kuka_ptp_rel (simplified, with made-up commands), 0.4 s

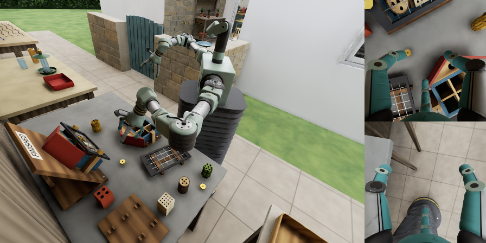R joints 107 63 -100 126 -138 99 -2, 492 -316 198, 46 -10 -88, -73 -60 -31, 142, tips 0 -82 147, 71 41 147, -71 41 147. L joints 94 75 -96 132 -149 100 -4, 443 385 136, 42 17 -89, 78 -57 26, 87, tips 0 51 147, 44 -26 147, -44 -26 146. Torso joints 348. Base. Camera 179 963 738, -1 -78 -63, -99 -8 11

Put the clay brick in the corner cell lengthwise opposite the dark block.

R: PTP_REL {A1 -0.02, A2 -0.03, A3 0.00, A4 -0.06, A5 0.01, A6 -0.02, A7 -0.01}
L: PTP_REL {A1 -0.06, A2 9.49, A3 1.03, A4 -8.89, A5 1.29, A6 -1.34, A7 -17.06}
L: GRIP(86.6)
